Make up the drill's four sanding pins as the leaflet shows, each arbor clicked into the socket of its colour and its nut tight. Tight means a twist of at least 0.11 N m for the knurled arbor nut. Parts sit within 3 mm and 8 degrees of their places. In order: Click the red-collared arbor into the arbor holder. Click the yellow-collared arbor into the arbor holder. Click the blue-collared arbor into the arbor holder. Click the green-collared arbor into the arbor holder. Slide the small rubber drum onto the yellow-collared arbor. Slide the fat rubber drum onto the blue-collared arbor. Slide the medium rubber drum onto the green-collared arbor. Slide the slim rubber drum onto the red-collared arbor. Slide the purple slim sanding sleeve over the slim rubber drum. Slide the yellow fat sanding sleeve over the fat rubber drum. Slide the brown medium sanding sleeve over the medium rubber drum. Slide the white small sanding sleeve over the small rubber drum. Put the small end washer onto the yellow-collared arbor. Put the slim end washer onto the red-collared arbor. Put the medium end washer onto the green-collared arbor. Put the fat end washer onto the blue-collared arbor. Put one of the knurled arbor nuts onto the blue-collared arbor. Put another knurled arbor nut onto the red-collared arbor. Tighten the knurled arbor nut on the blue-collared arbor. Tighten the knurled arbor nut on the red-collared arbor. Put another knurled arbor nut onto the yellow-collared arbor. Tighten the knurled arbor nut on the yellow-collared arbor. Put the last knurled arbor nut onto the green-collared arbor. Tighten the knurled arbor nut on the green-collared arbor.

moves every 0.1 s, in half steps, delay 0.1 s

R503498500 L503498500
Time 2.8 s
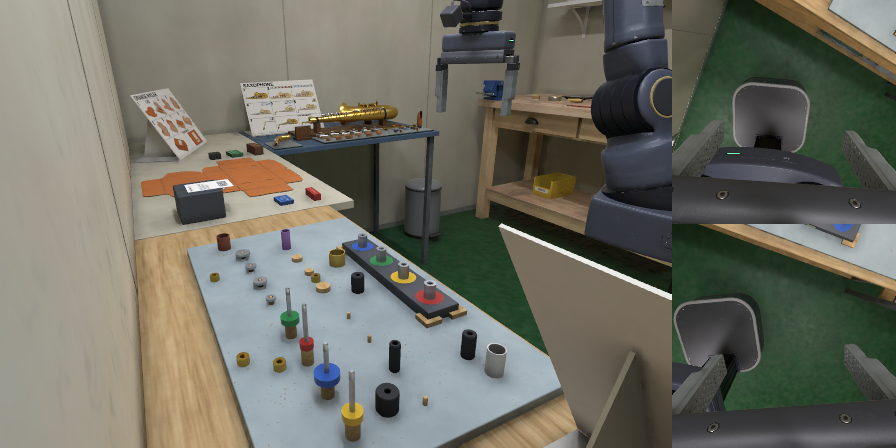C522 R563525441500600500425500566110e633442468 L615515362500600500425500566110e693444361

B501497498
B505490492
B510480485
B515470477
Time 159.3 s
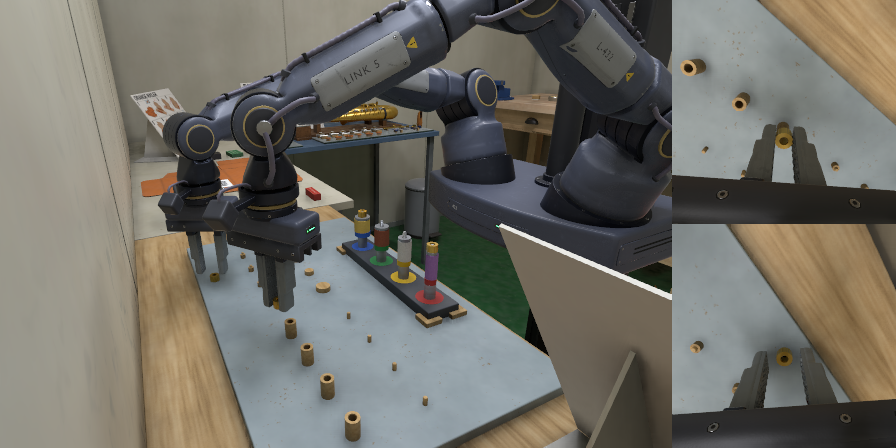C522 R447585409500600500400500508029e506505457 L484573366499600500410499544015e554479379

L572464556502412499500
L572466556500412500500
L574470558499412498500
L574472558500414497500
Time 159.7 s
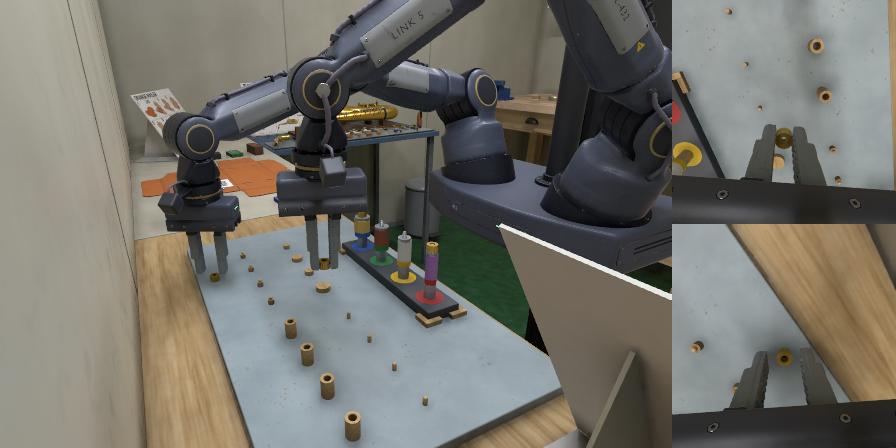C522 R447585409500600500400500508029e506505457 L499565377499600500402499481015e564463389

L575474557502414499500
L575478557500412500500
L575482557500412500500
L570488553500414500500
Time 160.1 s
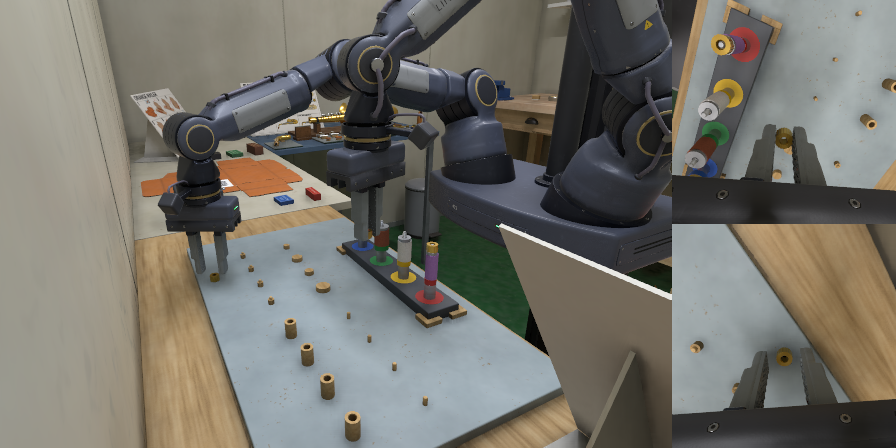C522 R447585409500600500400500508029e506505456 L515560390499600500433500426015e576452400

L562494547502412499500
L546506535500412497500e515496572
L528518520499412498500e492514597
L512520511500434500500e483522584
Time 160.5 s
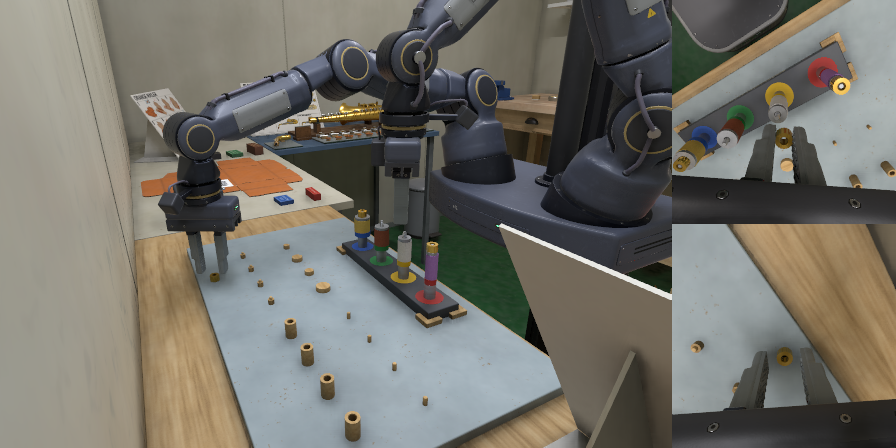C522 R447585409500600500400500508029e506505456 L527559400500600500492500400015e584448413

L504510505500466500500
hold
hold
hold
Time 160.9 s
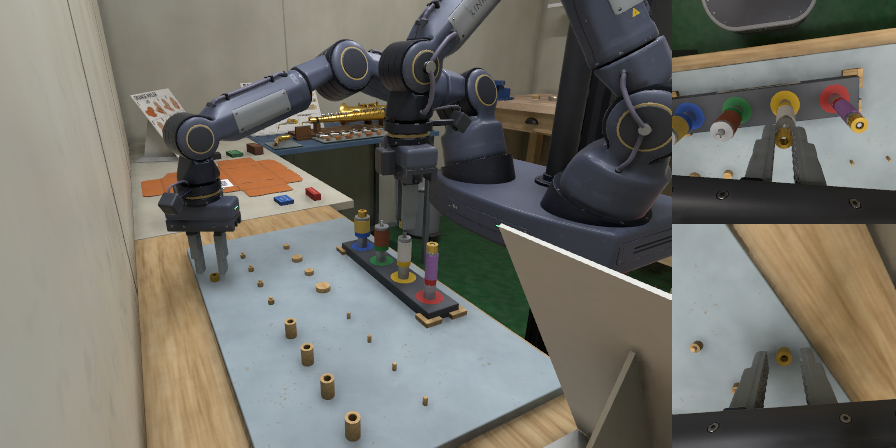C522 R447585409500600500400500508029e506505456 L529562401500600500523500403015e582451425

L503504500
L503510497e489508509
L503512497e487512516
L503512500e489512515
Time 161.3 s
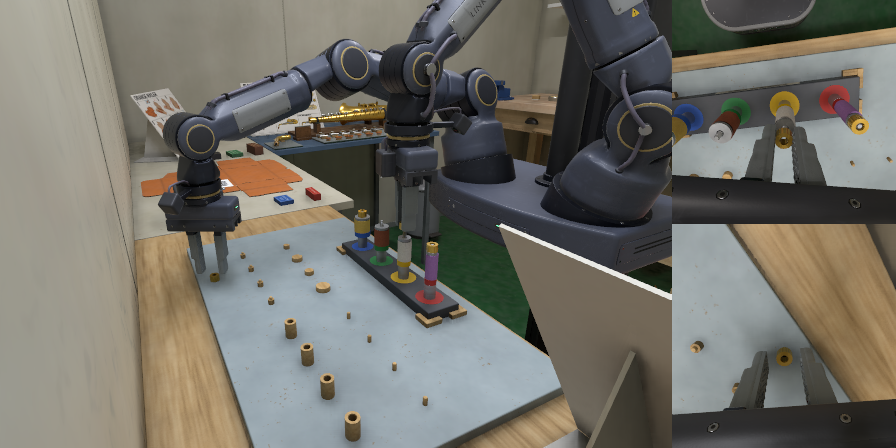C522 R447585409500600500400500508029e506505456 L529563401500600500522500403015e581451425

R503498500 L503510500e489510512
L503510500e489510512
Le491506508
L503502500
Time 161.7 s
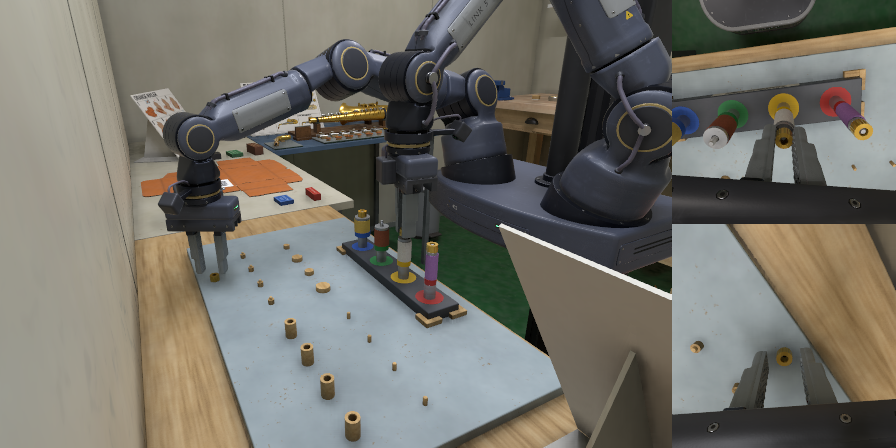C522 R447585409500600500400500508029e506505456 L529566401500600500522500402015e579453428

hold
hold
L503502500500546500500e497502497
L503502500500592500500
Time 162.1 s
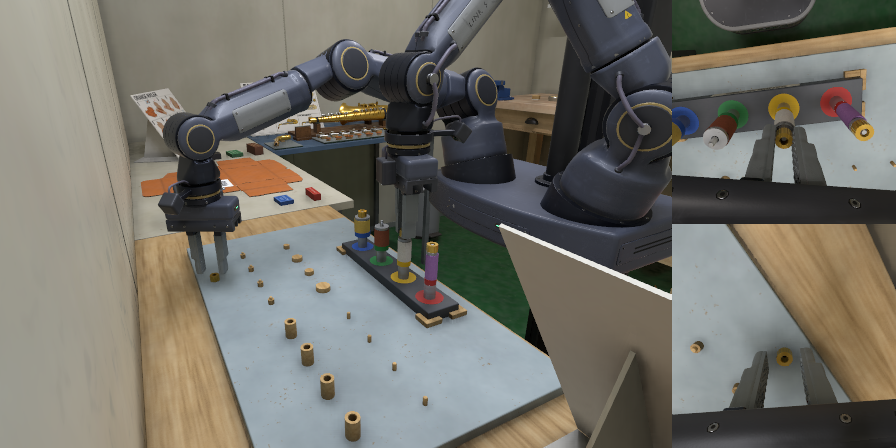C522 R447585409500600500400500508029e506505456 L529566401500600500519500402015e579453429

L503502500500612500500
L501502502500614500500
L501502502500614500500
L501502502502616499500
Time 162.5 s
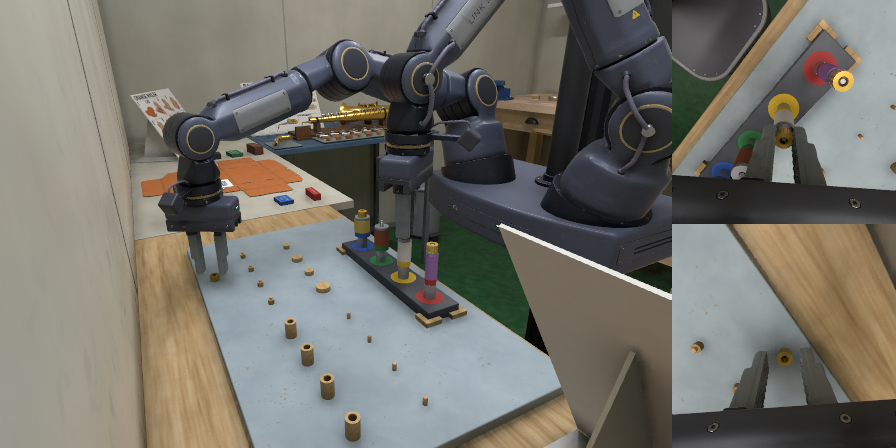C522 R447585409500600500400500508029e506505456 L529566400500600499443499418015e580451421

L501502502502616499500
L501502502501614502500
L503502503501612502500
L503502503500612500500
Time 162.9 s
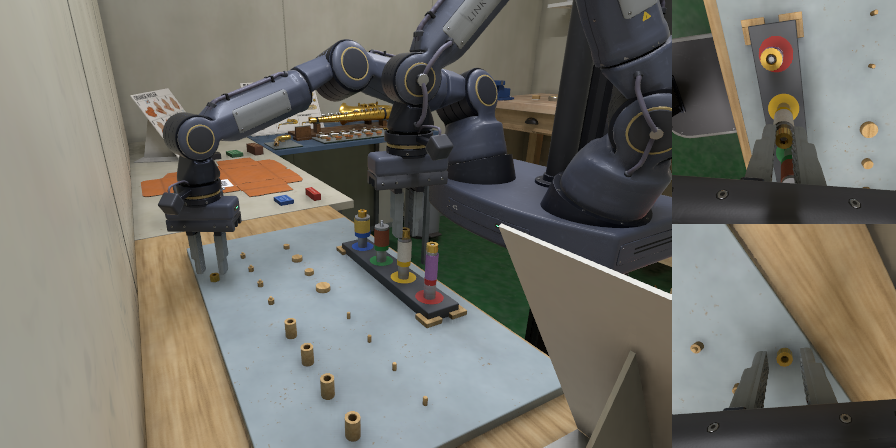C522 R447585409500600500400500508029e506505456 L529566400499600500401499488015e581449410

L503502503502612499500
L504502502502614499500
L504502502500614500500
L504502502500614500500
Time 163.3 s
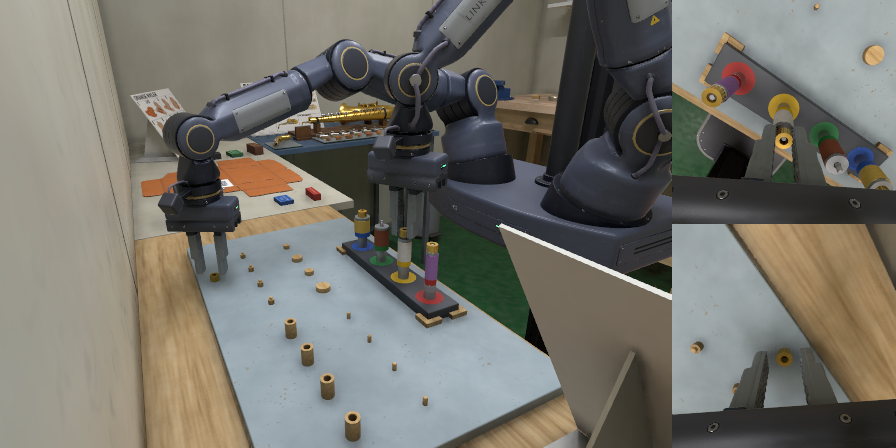C522 R447585409500600500400500508029e506505456 L528566400499600500424500565015e581449400

L504502502502614499500
L504502502500614500500
L506502500500614500500
L506502500499614498500
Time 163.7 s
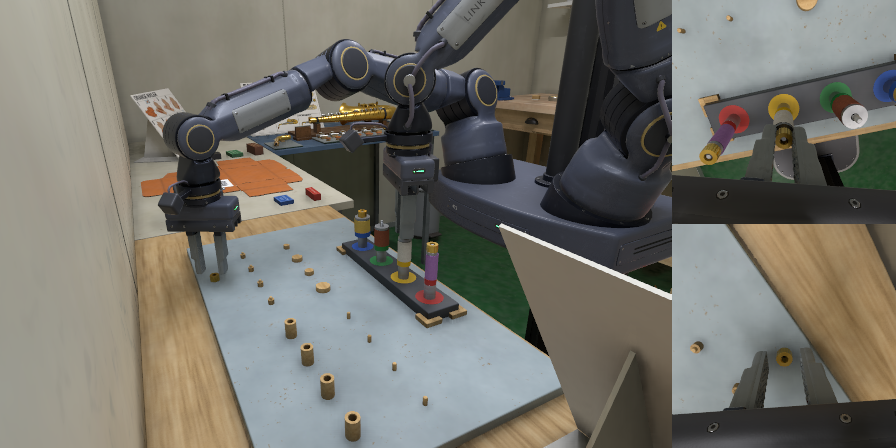C522 R447585409500600500400500508029e506505456 L528566401499600500497500600015e582450391

L506502500499616498500
L506502500500612500500
L504502499500612500500
L504502499499612498500
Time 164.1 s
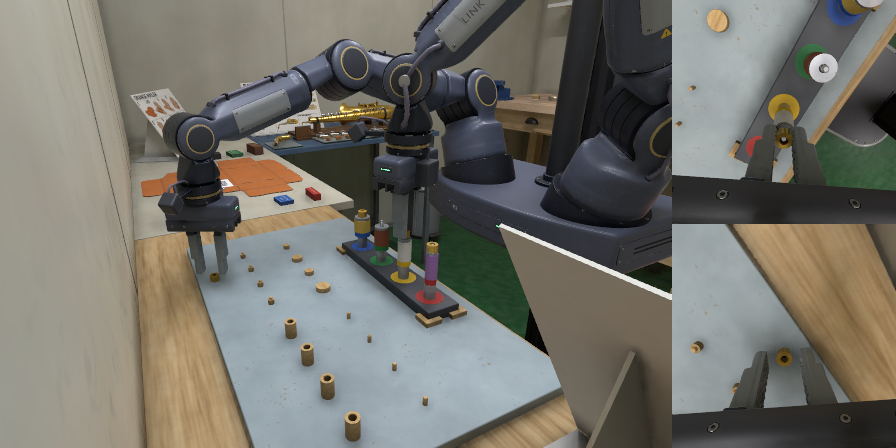C522 R447585409500600500400500508029e506505456 L528566401499600500572500570015e582452383

L504502499499614498500
L504502499500614500500
L504502499500612500500
L504502499500612500500
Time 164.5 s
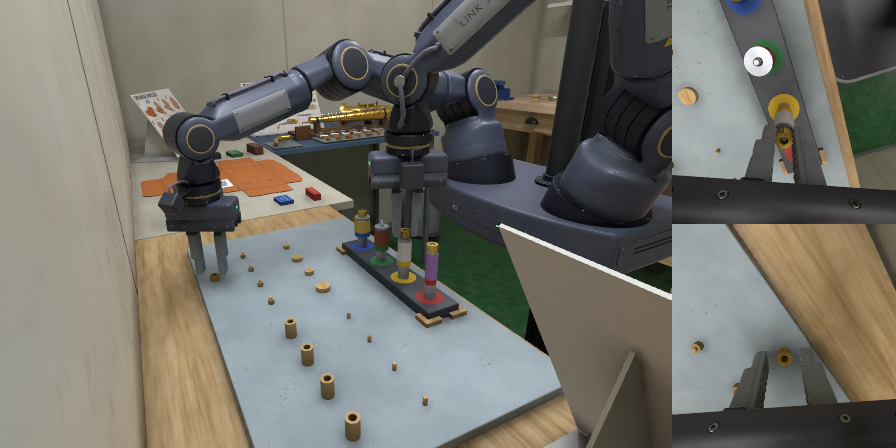C522 R447585409500600500400500508029e506505456 L528566401500600500600500494015e582455376

L503502497500614500500
L503502497500614500500
L502502499498612501500
L502502499498614501500
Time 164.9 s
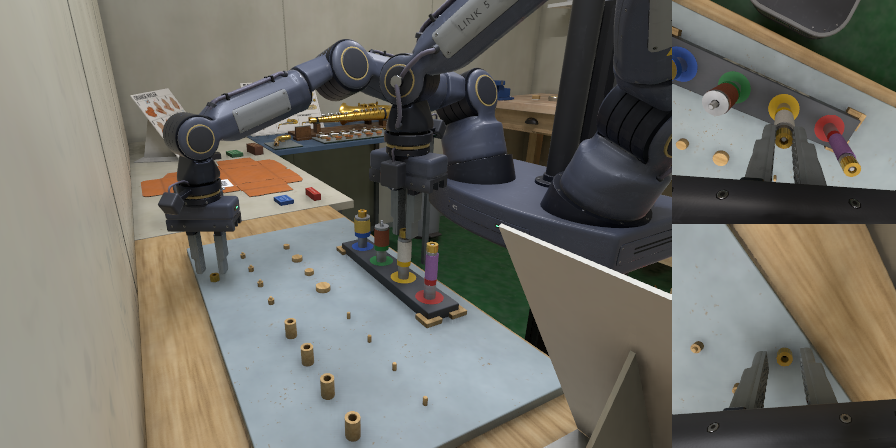C522 R447585409500600500400500508029e506505456 L529566401500600500563500422015e582459369

L502502499500616500500
L502502499500614500500
L501502502500614500500
L501502502500604500500
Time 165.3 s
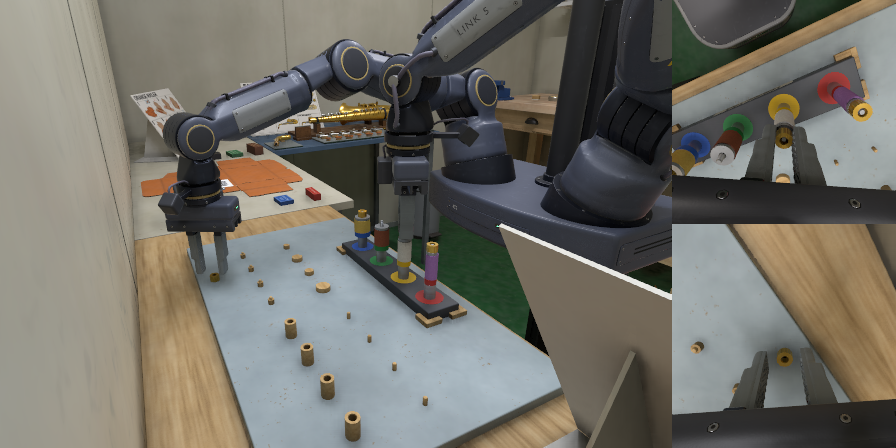C522 R447585409500600500400500508029e506505456 L529566401500600500485500401015e581463363

L501502502501568502500e496524474
L501502502501526502500
hold
hold
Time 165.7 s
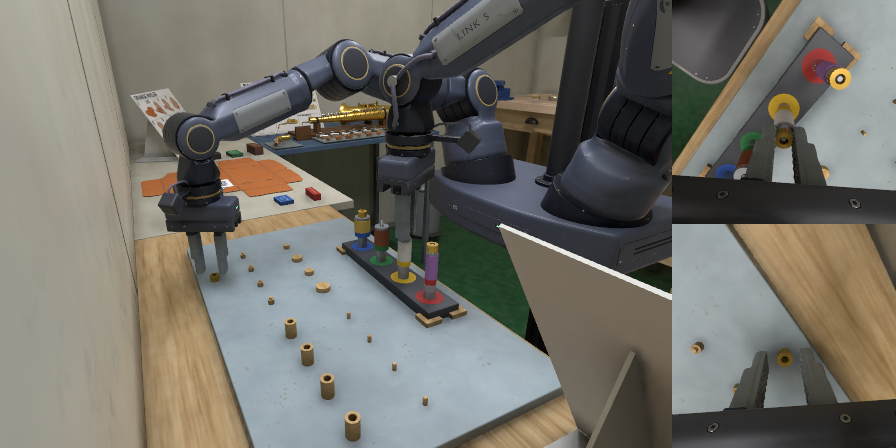C522 R447585409500600500400500508029e506505456 L529566400500600500447500415015e581467358

L501502502500500500510
hold
hold
hold
L501500502500492500500
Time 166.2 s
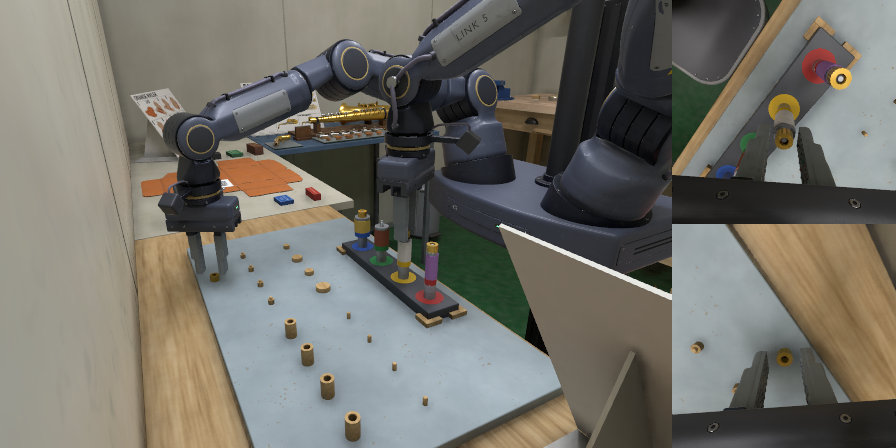C522 R447585409500600500400500508029e506505456 L529566400500600500447500415025e581467358

L501498502500454500500
L501496502500412500500
L501496502500392500500
L501498502500390500500
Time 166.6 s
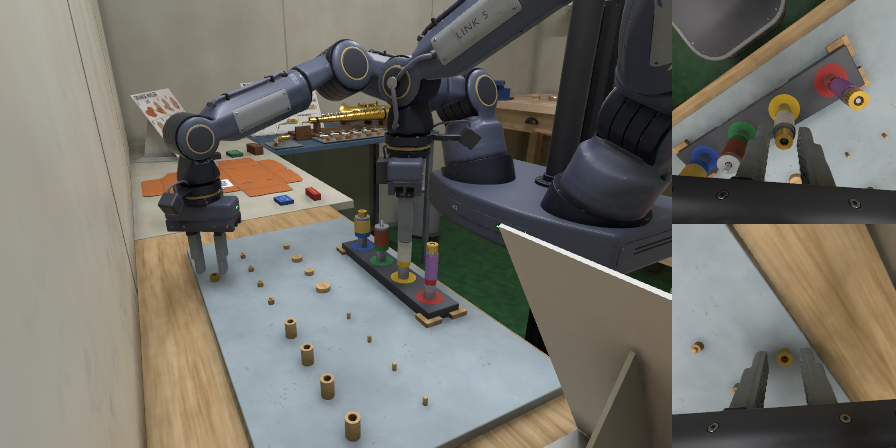C522 R447585409500600500400500508029e506505456 L529566401500600500487500401025e581465361

L501498502500388500500
L500498500498388501500
L503498500498390501500
L503500500500388500500
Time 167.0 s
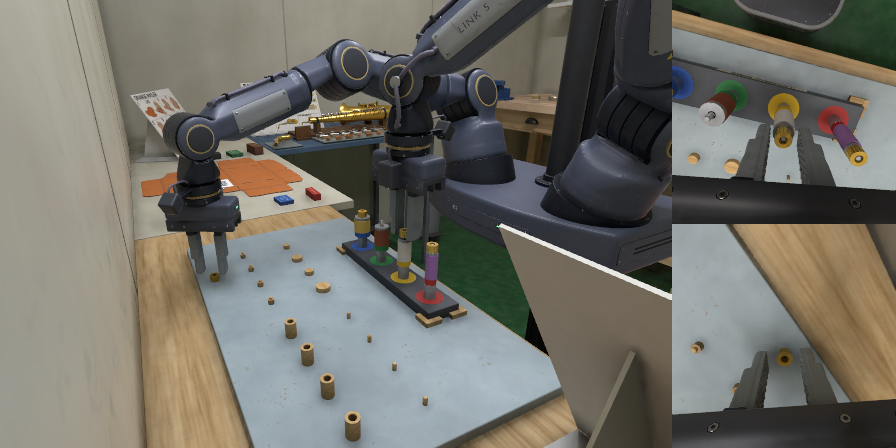C522 R447585409500600500400500508029e506505456 L529566401500600500565500424025e581460367

L501498502500390500500
L501498502500388500500
L501498502500390500500
L503500500500388500500
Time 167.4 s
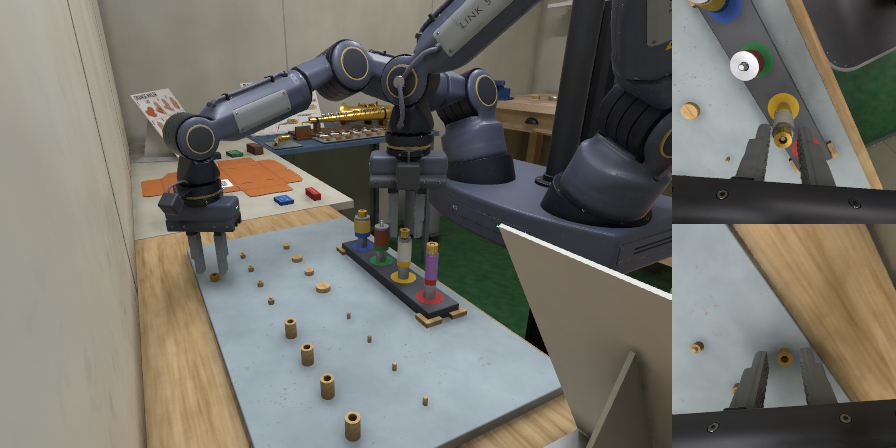C522 R447585409500600500400500508029e506505456 L529566401500600500600500497025e582456373

L501498502500388500500
L501498502500390500500
L501498502500390500500
L503500500500390500500
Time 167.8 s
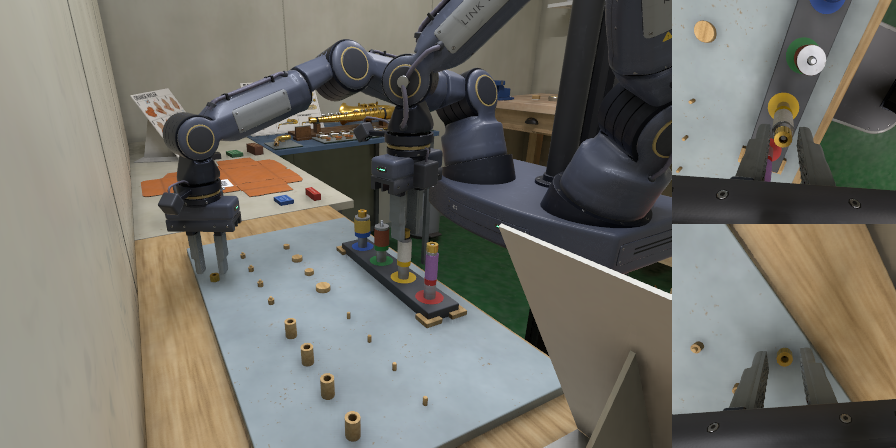C522 R447585409500600500400500508029e506505456 L529566401500600500569500572025e582453380

L503500500500390500500
L501500502500390500500
L501498502500388500500
L501498502500390500500
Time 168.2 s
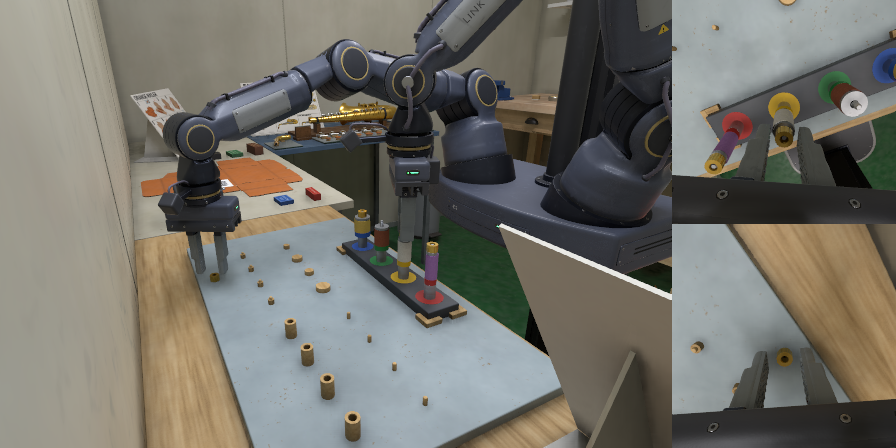C522 R447585409500600500400500508029e506505456 L529566401500600500495500600025e582451387

L502498499500386500500
L502498499500386500500
L501500502500388500500
L501500502500390500500
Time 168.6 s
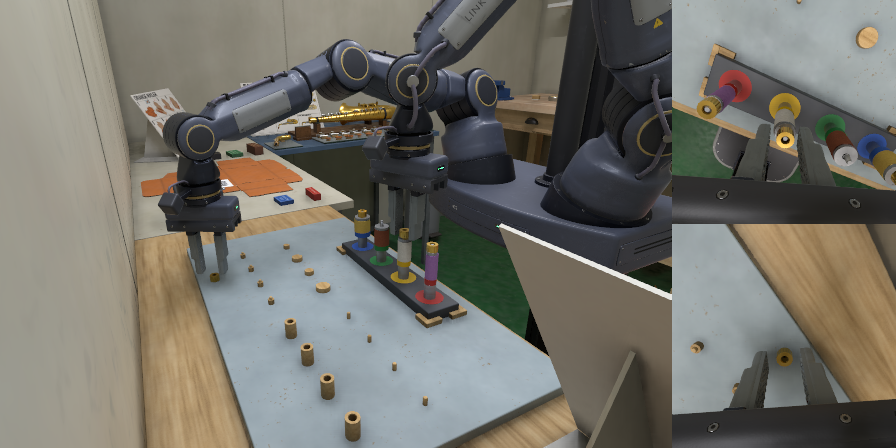C522 R447585409500600500400500508029e506505456 L529566400500600500422500563025e582449396

L501498502500388500500
L503498500500386500500
L503500500500388500500
L503500500500388500500
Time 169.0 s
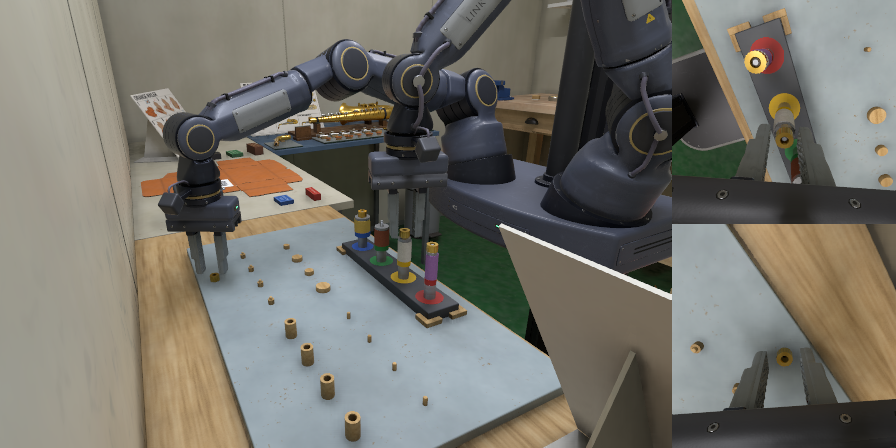C522 R447585409500600500400500508029e506505456 L529566400500600500401500485025e581449405

L501498502500388500500
L501498502498388501500
L503500500498390501500
L503500500500388500500
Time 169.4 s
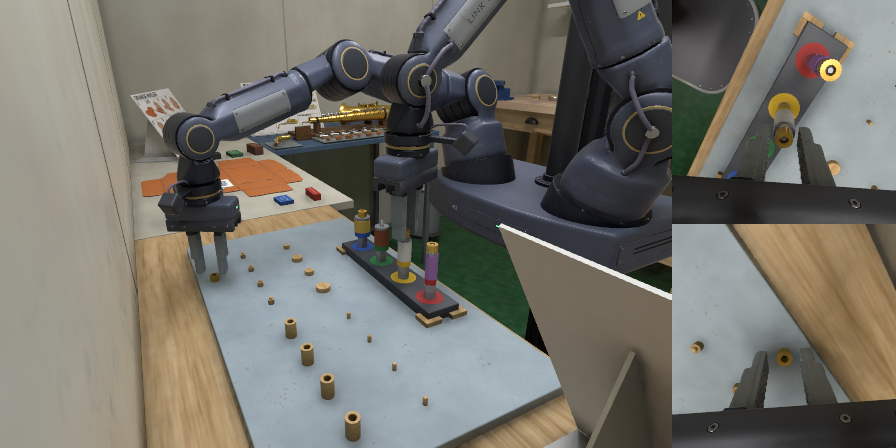C522 R447585409500600500400500508029e506505456 L529566401500600500445500417025e580450415

L503498500500388500500
L501498502500396500500e488524569
L501500502500436500500
L500500500
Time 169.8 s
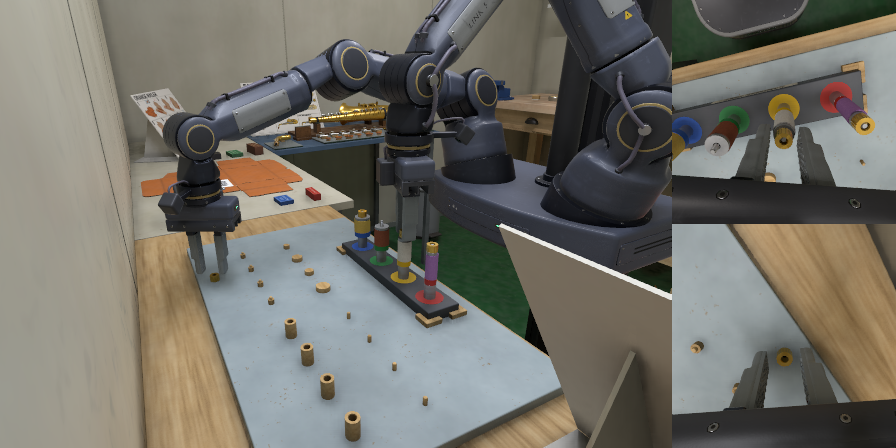C522 R447585409500600500400500508029e506505456 L529566401500600500518500402025e579453428

L502498499500498500500
hold
L503498500500500500475
hold
hold
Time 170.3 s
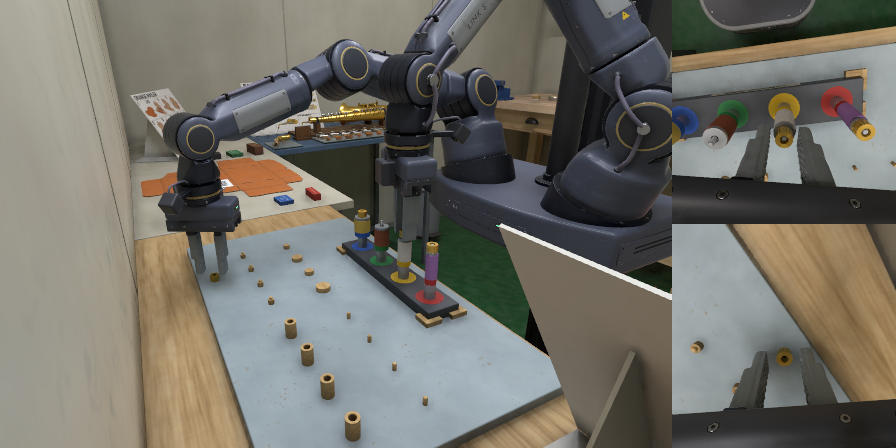C522 R447585409500600500400500508029e506505456 L529566401500600500522500403025e578454430

hold
hold
hold
L503500500500508500500
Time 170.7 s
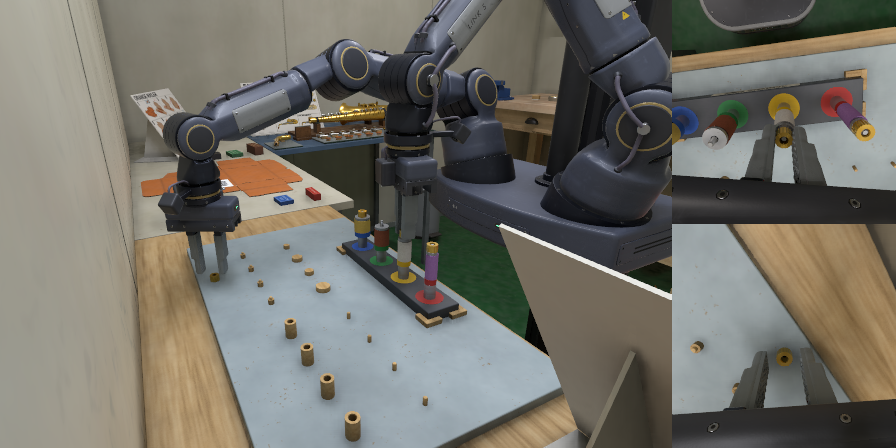C522 R447585409500600500400500508029e506505456 L529566401500600500522500403015e578454430

L503500500500546500500
L503500500500588500500
L502500499500608500500
L503500500500614500500
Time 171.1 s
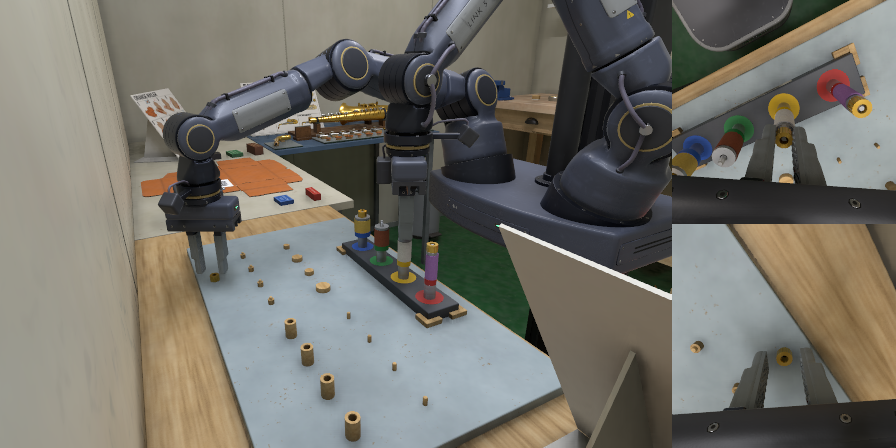C522 R447585409500600500400500508029e506505456 L529566401500600500479500402015e579453426

L503500500500612500500
L503500500500610500500
L503500500500612500500
L503500500500614500500
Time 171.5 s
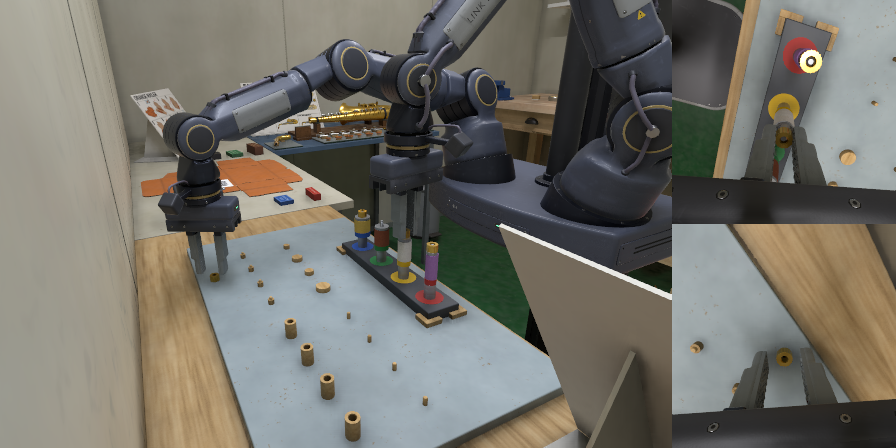C522 R447585409500600500400500508029e506505456 L529566401500600499414500449015e580450415

L503500500502614499500
L503500500502612499500
L503500500500610500500
L503500500500612500500
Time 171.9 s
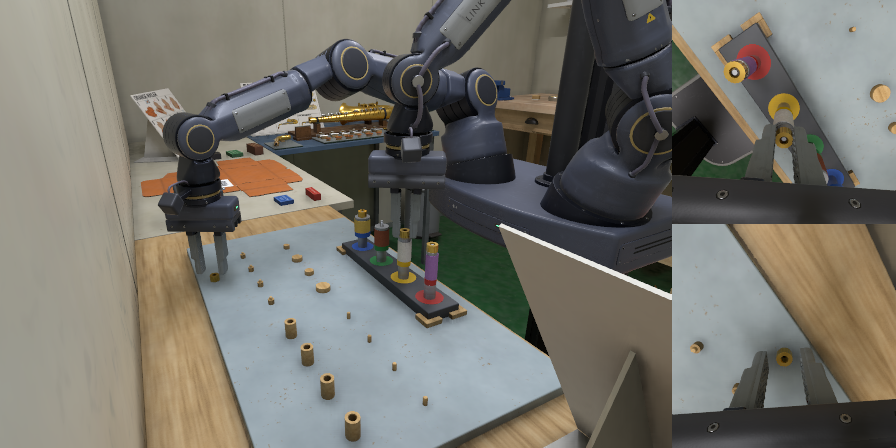C522 R447585409500600500400500508029e506505456 L528566400500600500405500530015e581449404

L503500500500610500500
L503500500500610500500
L503500500500612500500
L503500500500610500500
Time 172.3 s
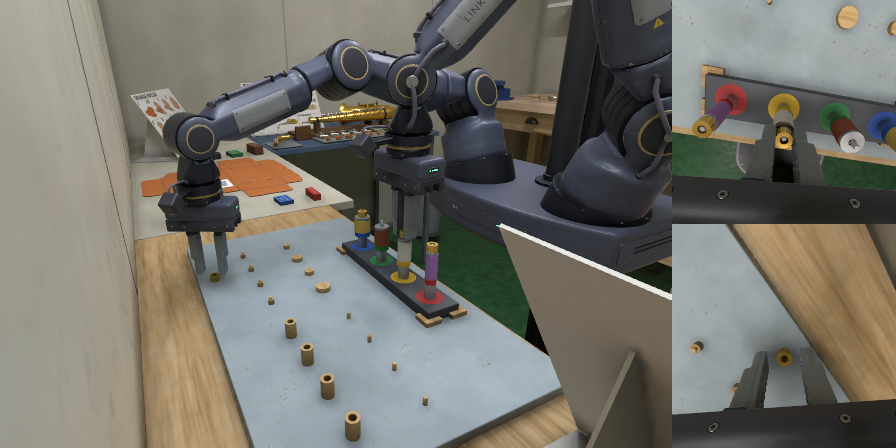C522 R447585409500600500400500508029e506505456 L528566401499600500459500591015e581449395

L504500499500610500500
L504500499499610498500
L504500499499612498500
L504500499500610500500
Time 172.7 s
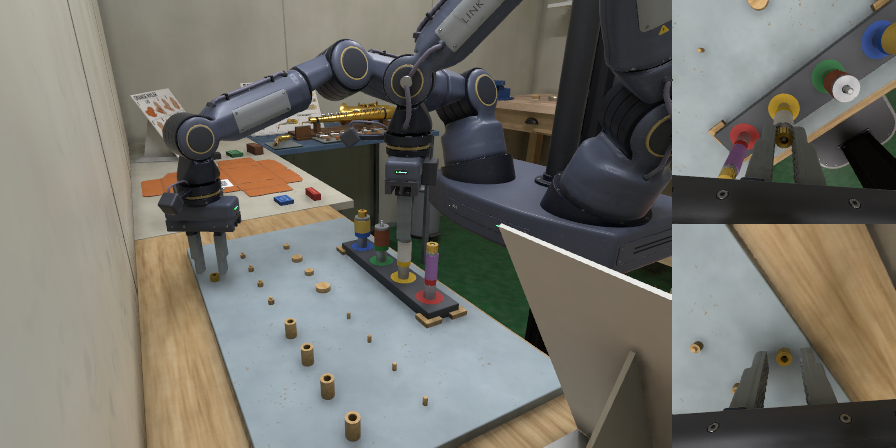C522 R447585409500600500400500508029e506505456 L528566401500600500539500592015e582451386

L504500499500610500500
L504500499499612498500
L504500499499614498500
L504500499500612500500
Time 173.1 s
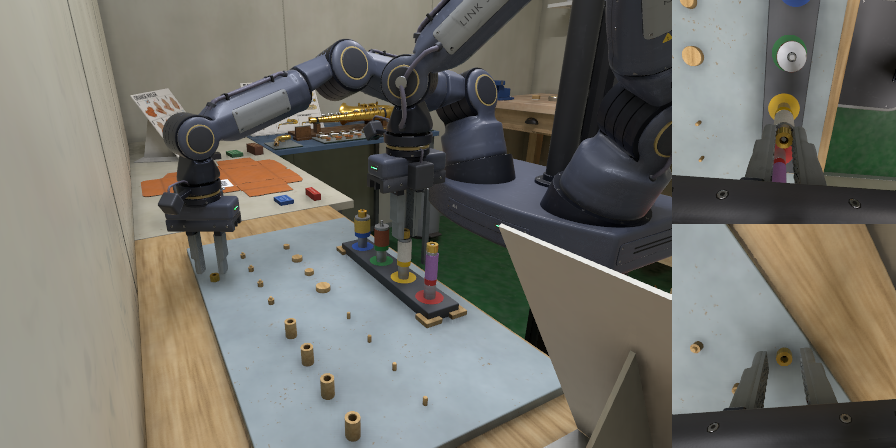C522 R447585409500600500400500508029e506505456 L528566401500600500594500534015e582454379

L504500499500612500500
L504500499500610500500
L504500499500614500500
L503500500500614500500
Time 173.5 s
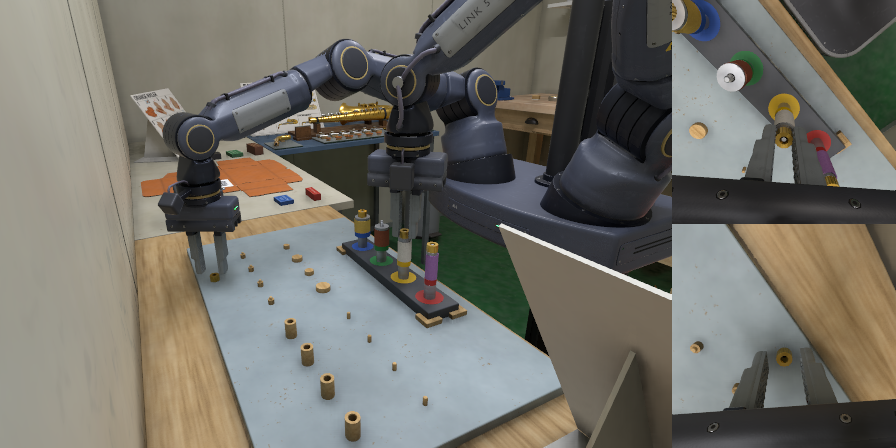C522 R447585409500600500400500508029e506505456 L529566401499600500588501453015e582457372

L503500500500610500500
L503500500500610500500e496518477
L503500500500612500500
L503500500500612500500
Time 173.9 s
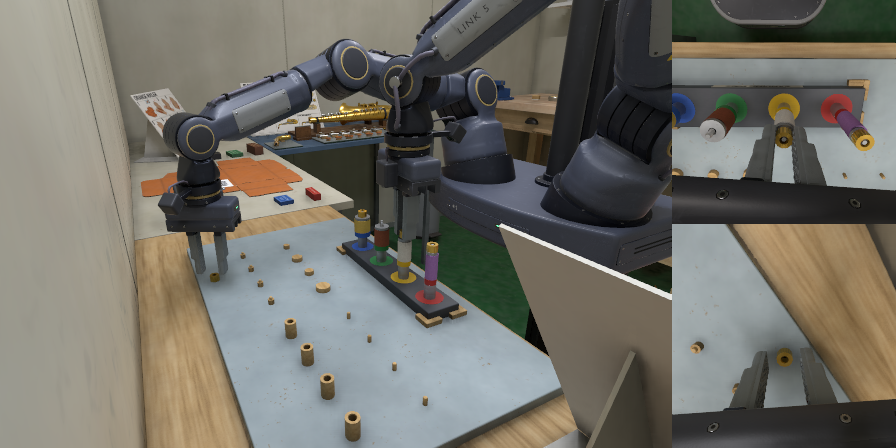C522 R447585409500600500400500508029e506505456 L529566401500600500525500403015e581461366

L503500500500614500500
L503500500500602500500e495528467
L503500500500566500500
hold
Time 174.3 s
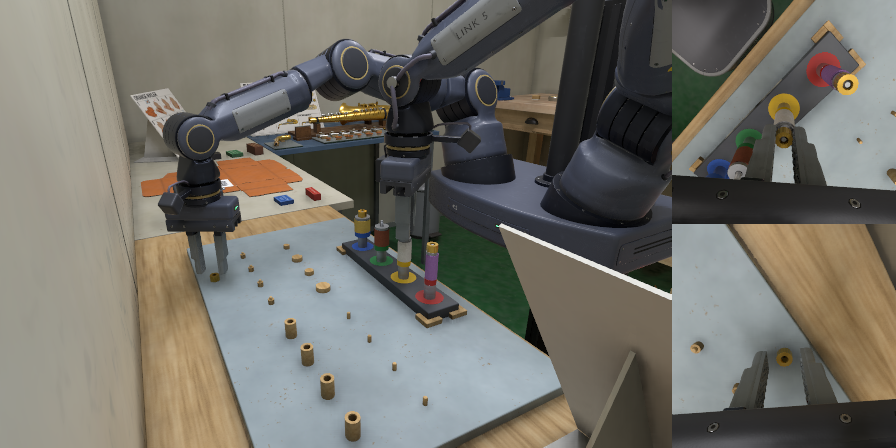C522 R447585409500600500400500508029e506505456 L529566400500600500451500413015e581466360

L503500500500504500500
hold
hold
L503500500500498500510
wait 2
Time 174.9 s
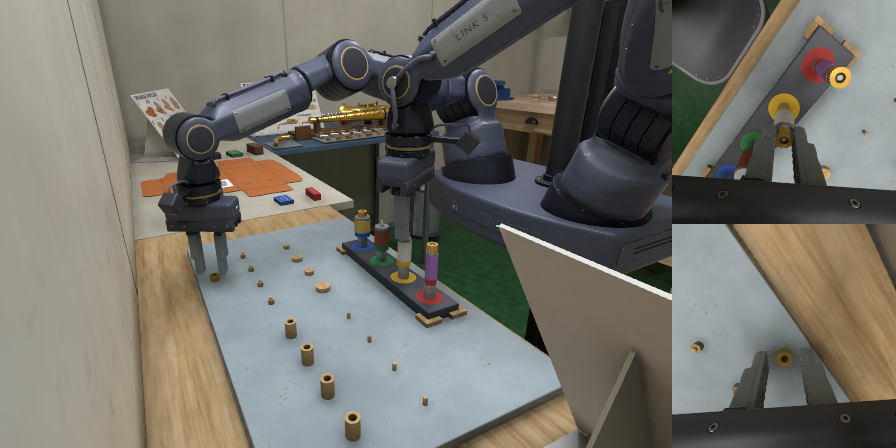C522 R447585409500600500400500508029e506505456 L529566400500600500446500416015e581467358

hold
hold
hold
L501498502500492500500
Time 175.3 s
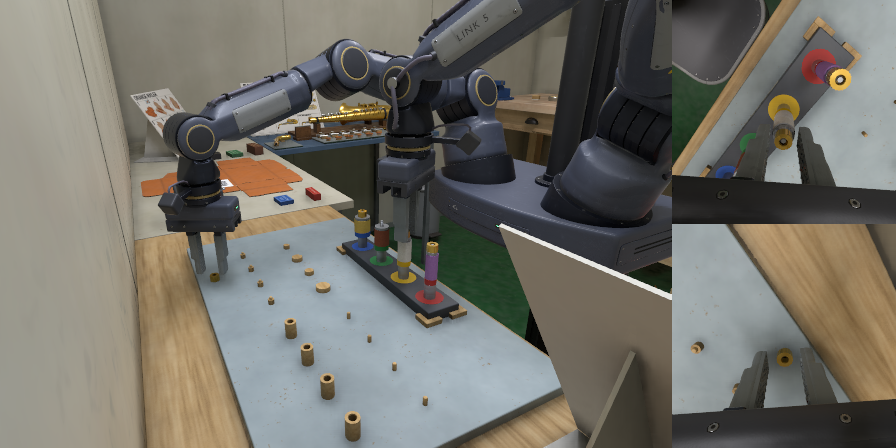C522 R447585409500600500400500508029e506505456 L529567400500600500447500415025e581467358

L501498502500456500500
L501498502500418500500
L501498502500400500500
L501498502500396500500
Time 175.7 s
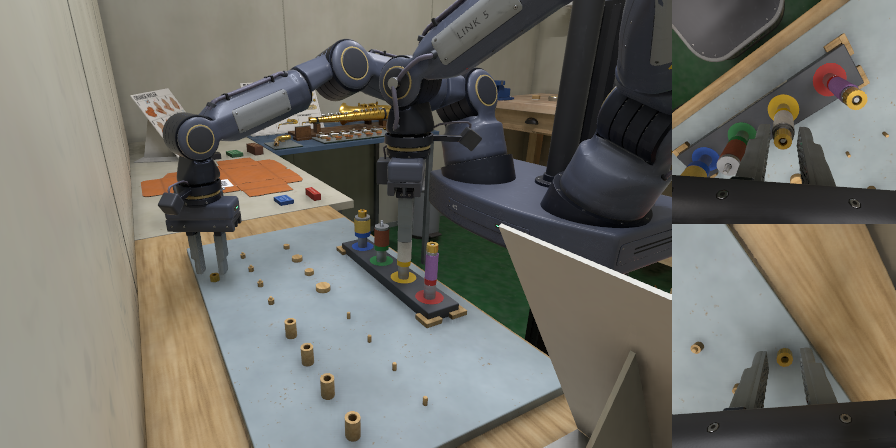C522 R447585409500600500400500508029e506505456 L529566400500600500485500401025e581465361

L501500502500394500500
L501498502500396500500
L501498502500394500500
L501498502500394500500
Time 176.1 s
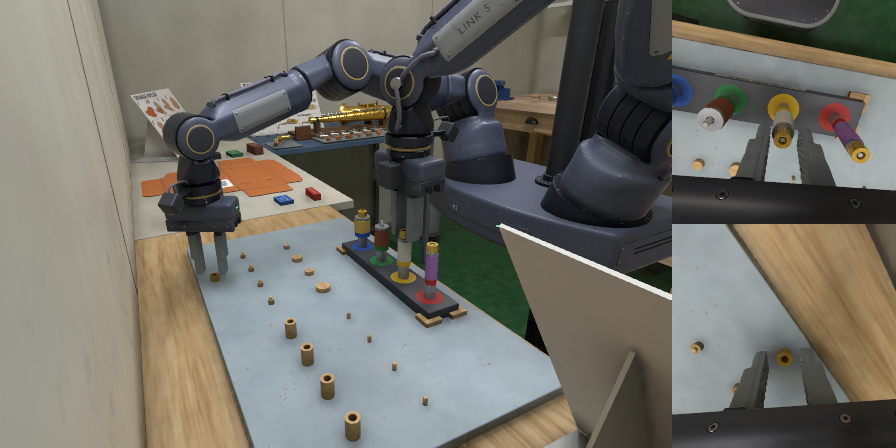C522 R447585409500600500400500508029e506505456 L529566400500600501559501419025e581460366

L501500502499394498500
L503500500499392498500
L501498502500396500500
L501498502500396500500
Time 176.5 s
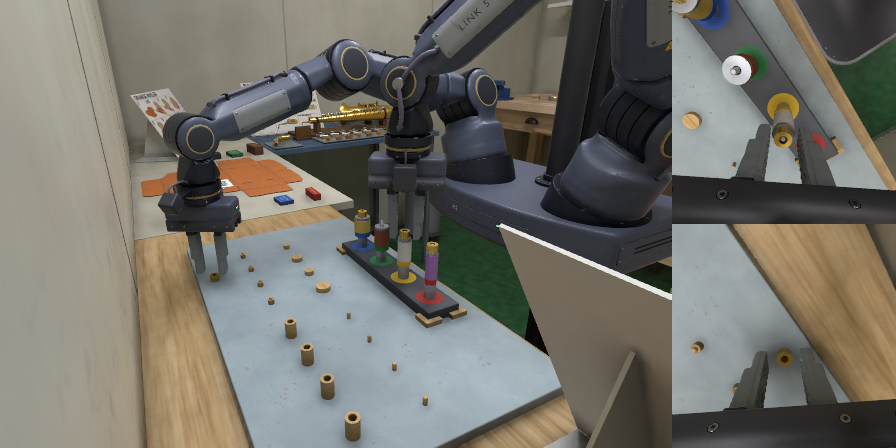C522 R447585409500600500400500508029e506505456 L529567400500600500599500486025e581457373

L503498500500396500500
L501498502500394500500
L503498500500396500500
L501498502500396500500
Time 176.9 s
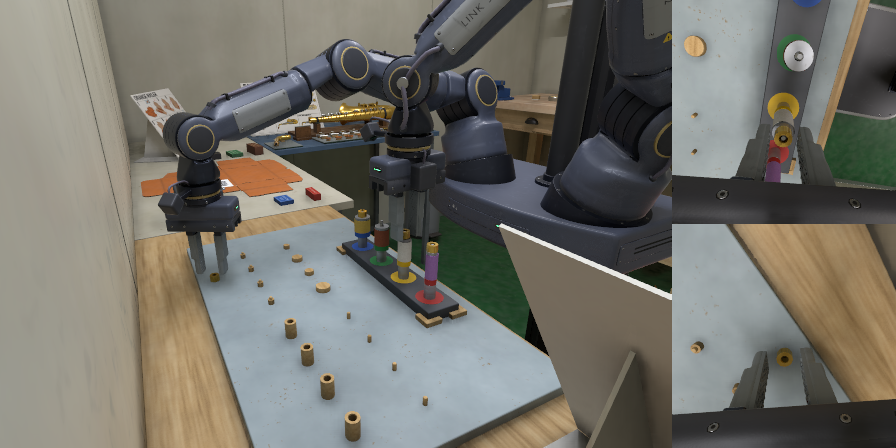C522 R447585409500600500400500508029e506505456 L529567400500600500581500559025e582454379

L501500502499394498500
L501500502499394498500
L501498502500394500500
L503498500500396500500
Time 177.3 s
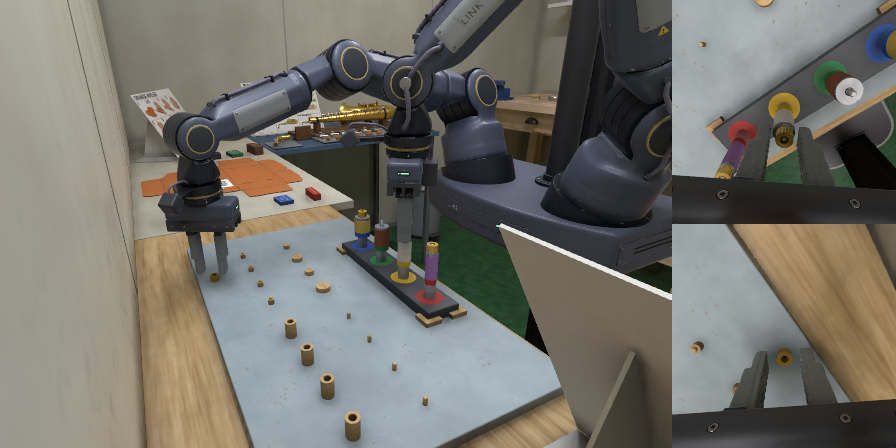C522 R447585409500600500400500508029e506505456 L529567401500600500515500599025e581451386

L503500500500394500500
L501500502500394500500
L501498502500394500500
L503498500500394500500
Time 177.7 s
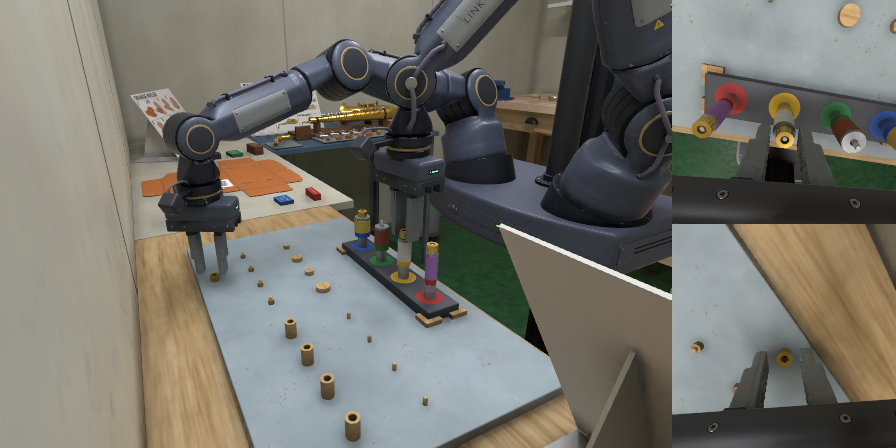C522 R447585409500600500400500508029e506505456 L529567401500600500441500581025e581450394

L503498500500394500500
L503500500500396500500
L500500500500394500500
L501498502500394500500
